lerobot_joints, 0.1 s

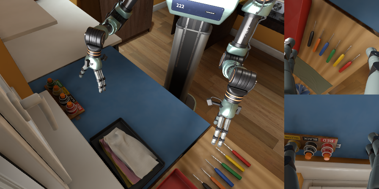R joints 1 32 112 26 -94 -64, 478 -378 132, 29 -8 -95, 27 96 0, 126, tips 0 -76 146, 12 74 146, -12 74 146. L joints 10 0 113 0 -99 0, 534 235 165, 40 0 -92, -92 0 -40, 126, tips 0 75 145, 12 -74 147, -12 -74 147. Torso joints 734. Base. Camera 1006 56 837, -61 -19 -77, -36 93 5
{"right_j1.pos": 1.5, "right_j2.pos": 32.0, "right_j3.pos": 112.2, "right_j4.pos": 26.4, "right_j5.pos": -94.5, "right_j6.pos": -64.0, "right_grip.pos": 100, "right_thumb_x.pos": 0.0, "right_thumb_y.pos": -75.7, "right_thumb_z.pos": 145.6, "right_index_x.pos": 11.5, "right_index_y.pos": 74.1, "right_index_z.pos": 146.4, "right_middle_x.pos": -11.5, "right_middle_y.pos": 74.1, "right_middle_z.pos": 146.4, "left_j1.pos": 10.2, "left_j2.pos": -0.3, "left_j3.pos": 112.9, "left_j4.pos": -0.2, "left_j5.pos": -99.2, "left_j6.pos": -0.1, "left_grip.pos": 100, "left_thumb_x.pos": 0.0, "left_thumb_y.pos": 74.9, "left_thumb_z.pos": 145.4, "left_index_x.pos": 11.5, "left_index_y.pos": -74.1, "left_index_z.pos": 146.8, "left_middle_x.pos": -11.5, "left_middle_y.pos": -74.2, "left_middle_z.pos": 146.8, "t1.pos": 733.5, "forward.pos": 0.0, "left.pos": 0.0, "turn_left.pos": 0.0}

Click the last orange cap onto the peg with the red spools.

{"right_j1.pos": -7.0, "right_j2.pos": 35.2, "right_j3.pos": 121.0, "right_j4.pos": 26.0, "right_j5.pos": -90.9, "right_j6.pos": -58.1, "right_grip.pos": 100, "right_thumb_x.pos": 0.0, "right_thumb_y.pos": -75.9, "right_thumb_z.pos": 145.2, "right_index_x.pos": 11.5, "right_index_y.pos": 73.6, "right_index_z.pos": 146.3, "right_middle_x.pos": -11.5, "right_middle_y.pos": 73.6, "right_middle_z.pos": 146.2, "left_j1.pos": 10.3, "left_j2.pos": -0.3, "left_j3.pos": 112.8, "left_j4.pos": -0.2, "left_j5.pos": -99.2, "left_j6.pos": -0.1, "left_grip.pos": 100, "left_thumb_x.pos": 0.0, "left_thumb_y.pos": 75.2, "left_thumb_z.pos": 145.5, "left_index_x.pos": 11.5, "left_index_y.pos": -73.4, "left_index_z.pos": 146.0, "left_middle_x.pos": -11.5, "left_middle_y.pos": -73.7, "left_middle_z.pos": 146.7, "t1.pos": 733.5, "forward.pos": 0.0, "left.pos": 0.1, "turn_left.pos": 0.0}
